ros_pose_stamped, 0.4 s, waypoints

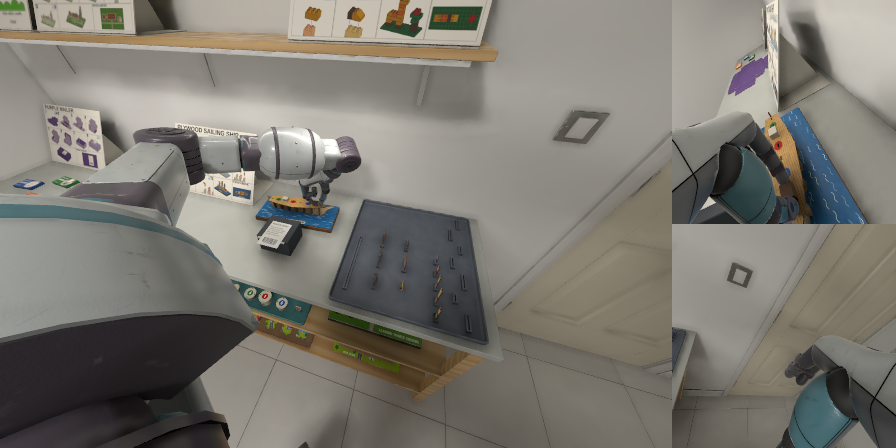R 648 -246 496, 0 0 -100, 100 0 0, 119, tips 21 -14 152, 30 130 154, 6 130 155. L 584 629 95, 1 3 -100, 59 -81 -2, 7, tips 22 -38 153, 24 -76 155, 9 -56 79. Base. Head 48 44. Camera 174 61 641, 49 53 -69, 74 -68 0
right_pose: {position: {x: 0.6480, y: -0.2461, z: 0.4962}, orientation: {x: -0.707, y: -0.707, z: -0.001, w: 0.001}}
right_gripper: {position: 0.1190}
right_thumb: {thumb_x: 0.0213, thumb_y: -0.0136, thumb_z: 0.1519}
right_index: {index_x: 0.0300, index_y: 0.1296, index_z: 0.1536}
right_middle: {middle_x: 0.0057, middle_y: 0.1303, middle_z: 0.1545}
left_pose: {position: {x: 0.5841, y: 0.6294, z: 0.0946}, orientation: {x: -0.951, y: -0.307, z: -0.011, w: 0.013}}
left_gripper: {position: 0.0075}
left_thumb: {thumb_x: 0.0215, thumb_y: -0.0377, thumb_z: 0.1529}
left_index: {index_x: 0.0237, index_y: -0.0755, index_z: 0.1548}
left_middle: {middle_x: 0.0089, middle_y: -0.0556, middle_z: 0.0789}
base: {forward: 0.0000, left: 0.0000, turn_left: 0.000}
head: {pan: 0.829, tilt: 0.767}

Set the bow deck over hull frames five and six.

right_pose: {position: {x: 0.6481, y: -0.2462, z: 0.4962}, orientation: {x: -0.707, y: -0.707, z: -0.001, w: 0.001}}
left_pose: {position: {x: 0.5846, y: 0.6291, z: 0.0947}, orientation: {x: -0.951, y: -0.307, z: -0.011, w: 0.013}}
left_gripper: {position: 0.0094}
left_thumb: {thumb_x: 0.0215, thumb_y: -0.0367, thumb_z: 0.1529}
left_index: {index_x: 0.0236, index_y: -0.0769, index_z: 0.1549}
left_middle: {middle_x: 0.0089, middle_y: -0.0556, middle_z: 0.0788}
base: {forward: -0.0001, left: -0.0001, turn_left: 0.000}
